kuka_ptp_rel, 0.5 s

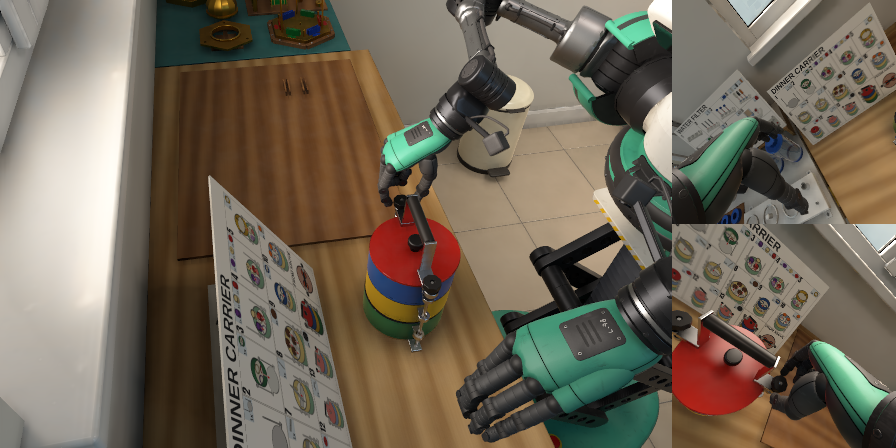R joints 117 40 -92 116 69 -83 78, 506 -58 187, 0 2 -100, 100 -1 0, 17, tips 16 25 125, 15 70 126, 6 44 71, -10 40 63, -22 41 57. L joints 97 70 -48 106 79 -97 30, 505 334 315, 0 0 -100, -100 0 0, 96, tips 15 12 123, 21 -106 124, 4 -106 125, -13 -107 122, -28 -104 102. Torso joints 200. Base. Camera 738 527 802, -14 -66 -74, -98 18 2

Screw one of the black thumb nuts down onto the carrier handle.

R: GRIP(0.0)
R: SET_thumb({thumb_x -10.2, thumb_y 13.7, thumb_z 0.3})
R: SET_index({index_x 12.3, index_y -13.3, index_z -0.9})
